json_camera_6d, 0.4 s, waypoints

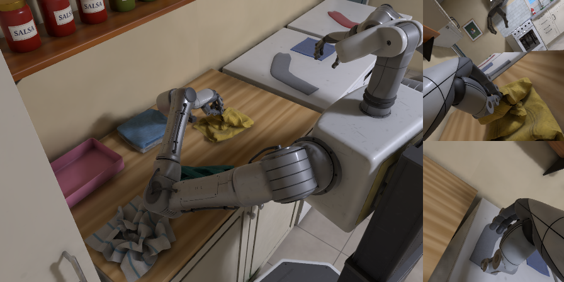R 452 -318 1419, -11 65 75, -69 -59 41, 59, tips 12 13 134, 25 88 135, 6 89 136, -12 89 131. L 21 -108 1367, 37 46 81, -67 73 -11, 0, tips 20 -54 129, 25 -60 135, 6 -61 135, -11 -55 131. Base. Camera 915, 0 -75 -67
{"right": {"position": [0.452, -0.318, 1.419], "rotation": [-0.714, 0.471, -0.519, -0.691, -0.594, 0.411], "gripper": 0.059, "thumb": [0.012, 0.013, 0.134], "index": [0.025, 0.088, 0.135], "middle": [0.006, 0.089, 0.136], "ring": [-0.012, 0.089, 0.131]}, "left": {"position": [0.021, -0.108, 1.367], "rotation": [0.642, 0.505, -0.577, -0.672, 0.732, -0.108], "gripper": 0.000, "thumb": [0.020, -0.054, 0.129], "index": [0.025, -0.060, 0.135], "middle": [0.006, -0.061, 0.135], "ring": [-0.011, -0.055, 0.131]}, "base": [0.000, 0.000, 0.000]}

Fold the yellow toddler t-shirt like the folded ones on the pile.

{"right": {"position": [0.452, -0.318, 1.419], "rotation": [-0.714, 0.471, -0.518, -0.691, -0.595, 0.411], "gripper": 0.059, "thumb": [0.013, 0.013, 0.134], "index": [0.025, 0.089, 0.136], "middle": [0.006, 0.090, 0.135], "ring": [-0.012, 0.089, 0.131]}, "left": {"position": [0.008, -0.088, 1.370], "rotation": [0.643, 0.507, -0.575, -0.666, 0.741, -0.092], "gripper": 0.000, "thumb": [0.022, -0.076, 0.116], "index": [0.021, -0.039, 0.125], "middle": [0.006, -0.048, 0.129], "ring": [-0.011, -0.055, 0.131]}, "base": [0.000, 0.000, 0.000]}
